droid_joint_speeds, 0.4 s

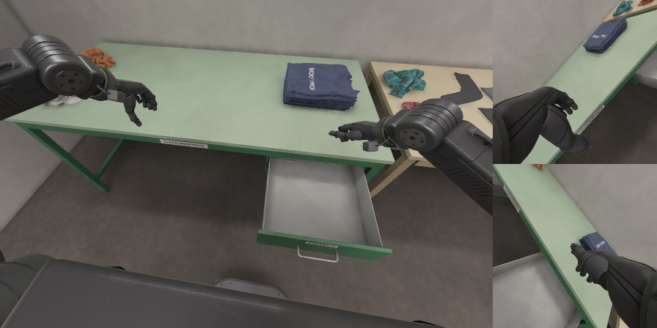R joints 48 59 -46 120 56 -73 31, 505 -214 1023, 0 0 -100, 94 35 0, 0, tips 54 80 67, 19 67 88, 4 71 94, -11 66 89, -27 76 91. L joints 127 81 -124 119 77 -57 33, 487 335 1092, 1 0 -100, -99 15 -1, 51, tips 12 -8 105, 18 -71 105, 3 -71 105, -11 -71 102, -23 -73 92. Torso joints 775. Base. Head 9 54. Camera 125 11 1435, 57 9 -81, 15 -99 0

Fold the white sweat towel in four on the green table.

[0.00, 0.00, 0.00, 0.00, 0.00, 0.00, 0.00, 0.58, -0.005, -0.143, 0.085, -0.003, 0.043, 0.042, 0.000, 0.028, 0.023, 0.000, 0.029, 0.025, 0.004, 0.010, -0.004, 0.00, 0.00, 0.00, 0.00, 0.00, 0.00, 0.00, 0.37, 0.000, 0.000, 0.000, 0.000, 0.000, 0.000, 0.000, 0.000, 0.000, 0.000, 0.000, 0.000, 0.000, 0.000, 0.000, 0.000, 0.000, 0.000, 0.000, 0.00, 0.00]
